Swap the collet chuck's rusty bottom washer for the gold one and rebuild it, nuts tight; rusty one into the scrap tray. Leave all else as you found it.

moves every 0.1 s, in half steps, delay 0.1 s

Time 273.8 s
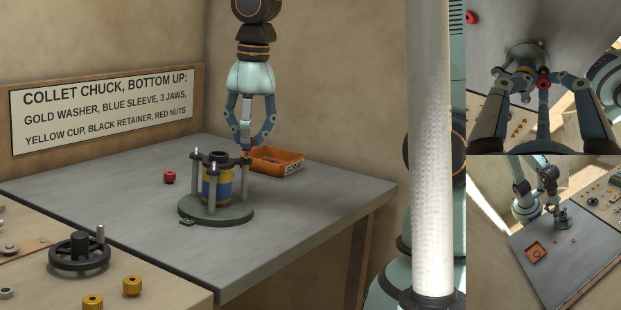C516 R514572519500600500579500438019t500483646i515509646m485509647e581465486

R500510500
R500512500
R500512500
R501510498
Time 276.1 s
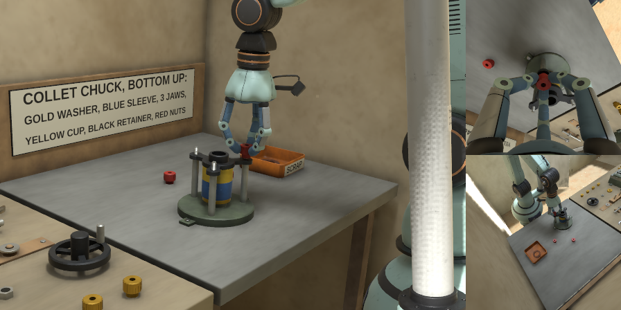C516 R514575519500600500453500412019t500483646i516508646m485509646e580465487

R500500500498608499500
R500502500500608500500
R500500500500606500500
R500500500498608499500
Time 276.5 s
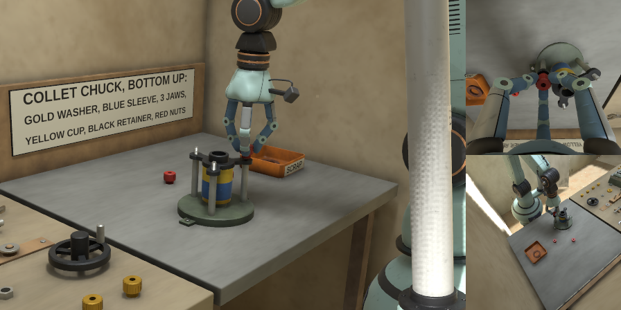C516 R514575519500600500404500473019t500483646i515508646m485509647e580465487

R500502500498608499500
R500500500500608500500
R500500500500608500500
R500502500500608500500
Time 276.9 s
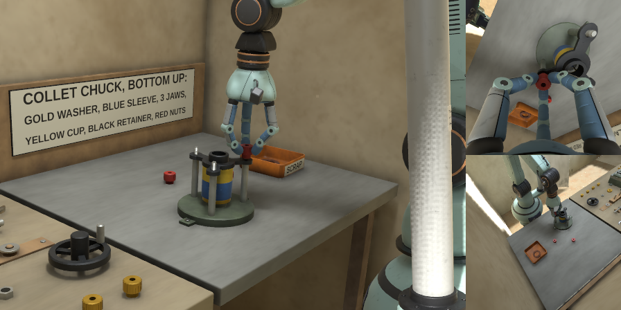C516 R514575519500600500414500552019t500482646i515508646m485509647e580465487

R500502500500606500500
R500500500500608500500
R500500500498608499500
R500502500498608499500
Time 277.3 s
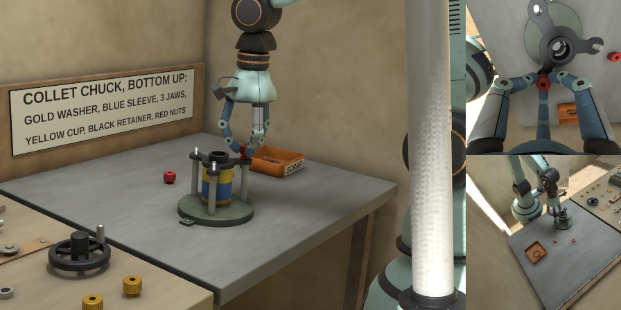C516 R514575519500600500478500598019t500482646i516508646m485509647e580465487

R500502500500608500500
R500500500500608500500
R500500500500608500500
R500502500500608500500
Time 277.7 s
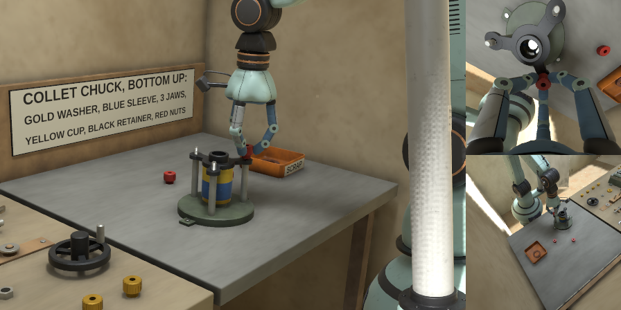C516 R514575519500600500556500583019t500482646i515508646m485509647e580465487

R500502500500608500500
R500500500500610500500
R500500500500606500500
R500502500500600500500
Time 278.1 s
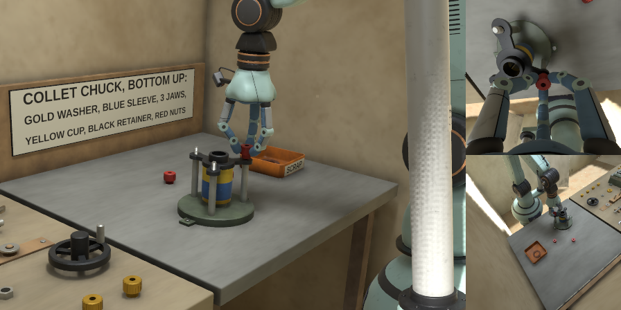C516 R514575519500600500599500516019t500482646i515508646m485509647e580465487

R500502500500564500500
hold
R500500500500504500500
hold
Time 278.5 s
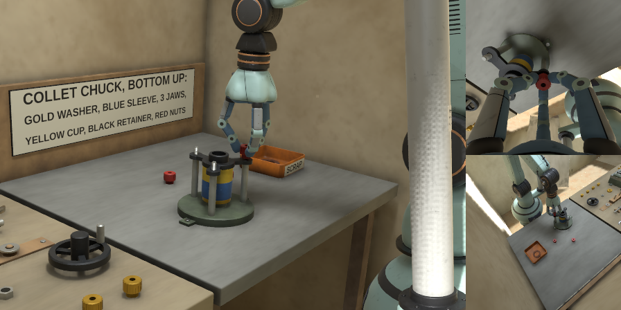C516 R514575519500600500597500478019t500482646i515508646m485509647e580465487

hold
R500502500501496498500t500508497i489496495m510493494
R500502500501486498500t500503499i496498498m503497498
R500500500500450500500t500499500i501500500m499501500
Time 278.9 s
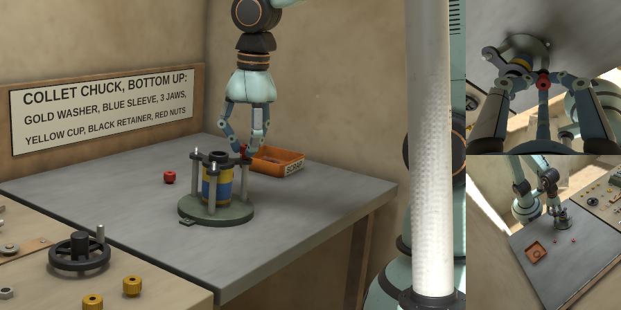C516 R514575519500600500598500480020t500482646i516509646m485509646e580465487

R500500500500410500500t500497500i503501500m497502500
R500502500500392500500t500496500i504501500m497502500
R500502500500392500500i503501500
R500500500500390500500m498502500
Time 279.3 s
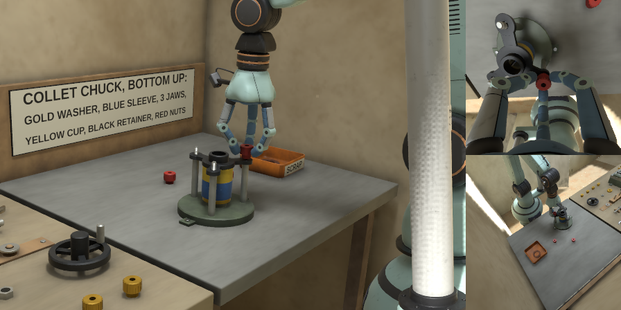C516 R514575519500600500590500543027t500479647i519510646m482510647e580465487

R500500500500388500500i501501500
R499500502500390500500m499501500
R499500502500390500500
R500500500499390502500
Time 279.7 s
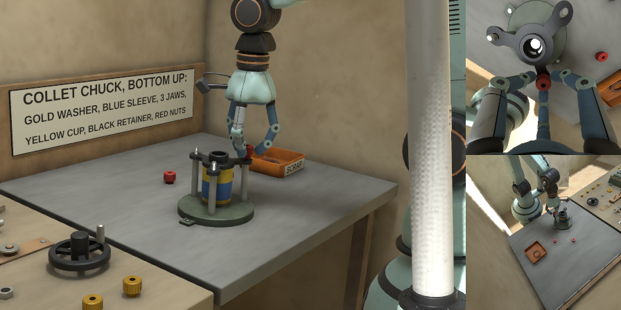C516 R514575519500600500528500596030t500477647i520511647m480512647e580465487

R500500500499390502500
R500500500500390500500t500499500
R500500500500390500500
R500500500500390500500
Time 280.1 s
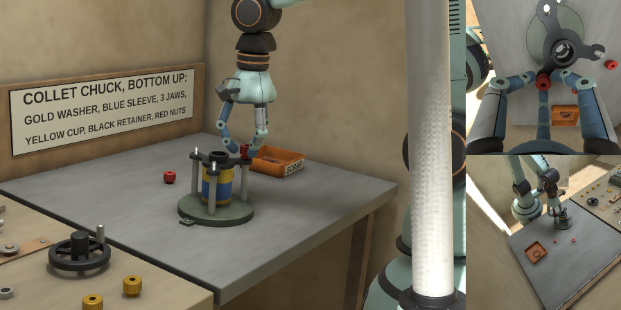C516 R514575519500600500449500586030t500477647i520511647m480512647e580465487

R500500500500390500500
R500500500500390500500
R500500500500390500500
R500500500502390501500
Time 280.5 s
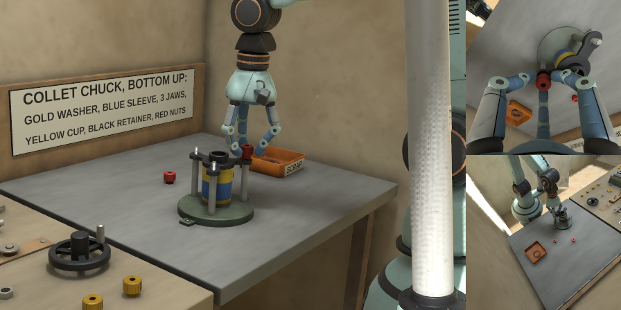C516 R514575519500600500402500520030t500477647i520511647m480512647e580465487

R500500500502390501500
R500500500500390500500
R500500500500390500500
R500500500500390500500
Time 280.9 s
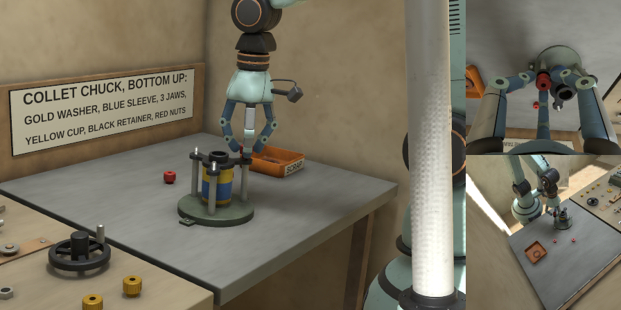C516 R514575519500600500420500441030t500477647i520511647m480512647e580465487

R500500500500390500500
R500500500500392500500
R500500500500390500500
R500500500502390501500
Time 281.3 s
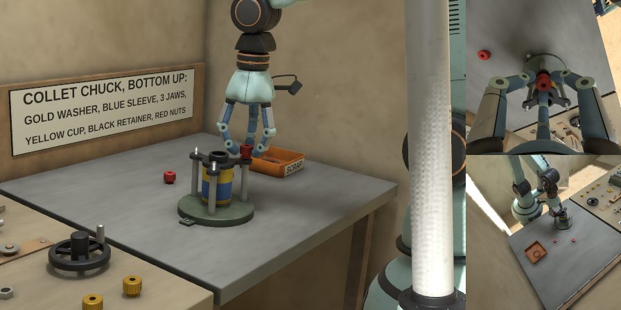C516 R514575519500600500489500401030t500477647i520511647m480512647e580465487

R500500500502390501500
R500500500500390500500
R500500500500398500500
R500500500500436500500
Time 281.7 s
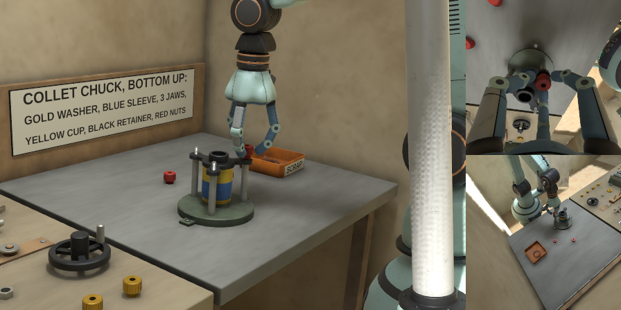C516 R514575519500600500572500430030t500477647i520511647m480512647e580465487

R500500500500476500500
R500500500
hold
Rt500505500i496498500m504497500
R500500500500504500500
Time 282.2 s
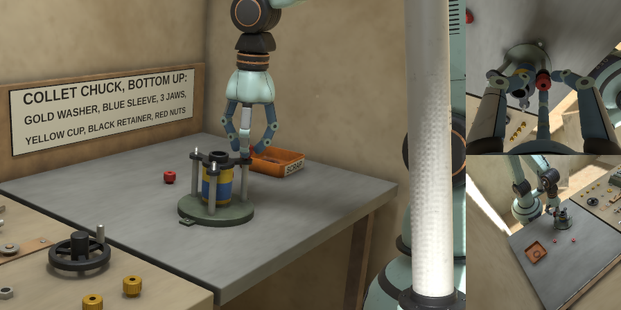C516 R514575519500600500579500438030t500477647i520511647m480512647e580465487

R500500500500508500500t500505500i496498500m504497500
R500500500500516500500t500505500i495498500m505497500
R500500500500530500500t500501500i498499500m501500500
R500500500500562500500t500504498i495497497m506497497
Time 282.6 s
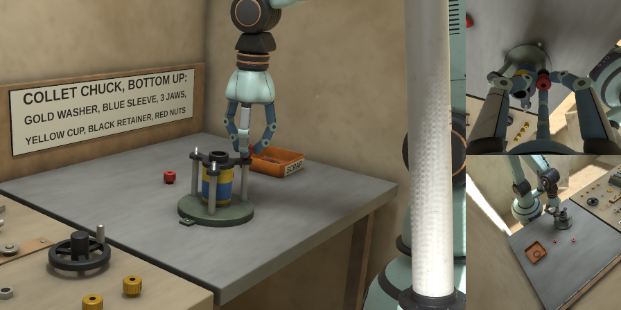C516 R514575519500600500575500433022t500481647i517509647m483510647e580465487

R500500500500592500500t500508496i489494494m510493494
R500500500500606500500t500512494i485493492m514491492
R500500500500608500500t500511495
R500500500500606500500
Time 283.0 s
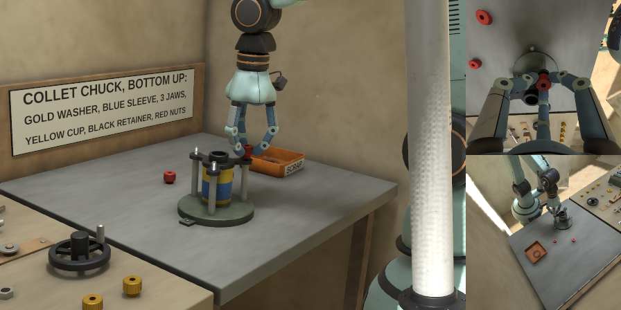C516 R514575519500600500522500402020t500482646i516508646m485509646e580465487

R500500500500608500500
R500500500498608499500
R500498500498608499500
R500500500500606500500
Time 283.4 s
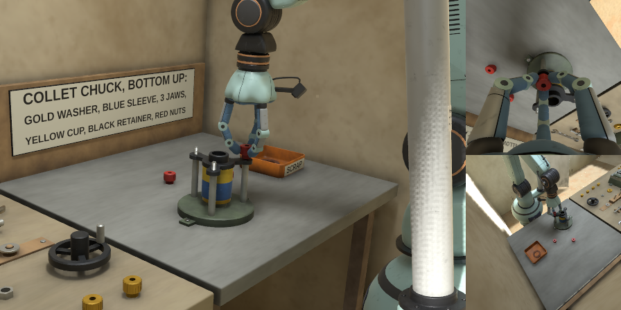C516 R514575519500600500444500417019t500483646i516508646m485509646e580465487

R500500500500606500500
R500498500500610500500
R500500500500610500500
R500500500500608500500m512491493
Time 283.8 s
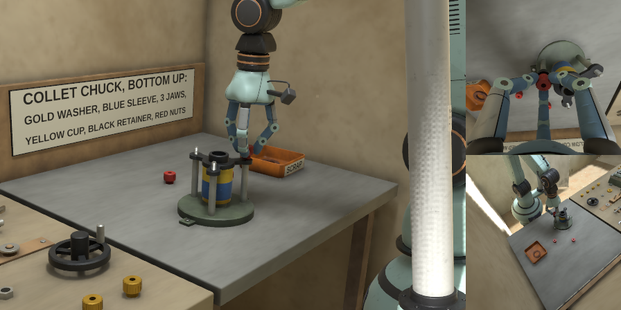C516 R514576519500600500400500494019t500483646i516508646m485509646e580465487

R500498500498606499500
R500500500498606499500
R500500500500608500500
R500498500500608500500
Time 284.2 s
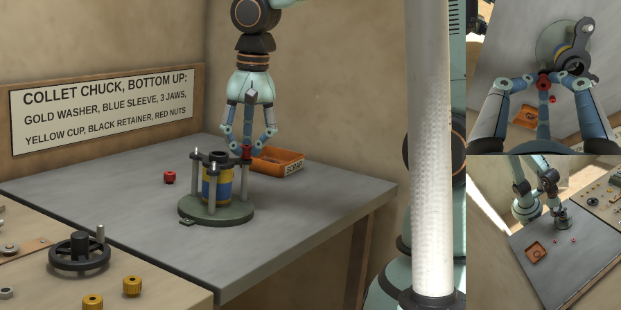C516 R514576519500600500420501560019t500483646i516508646m485509646e579465487

R500500500500608500500
R500500500500608500500
R500498500500606500500
R500500500500610500500
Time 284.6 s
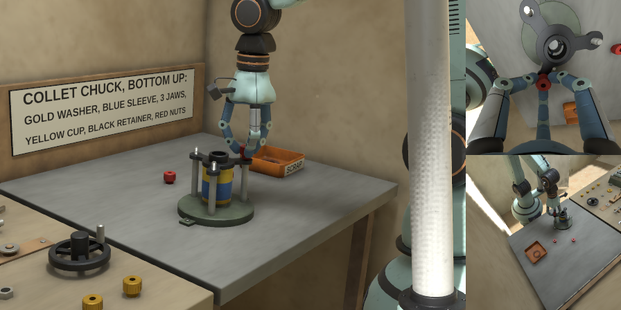C516 R514576519500600500488500599019t500483646i515508646m485509646e579465487

R500500500500608500500
R500500500500606500500
R500500500500606500500
R500500500500608500500
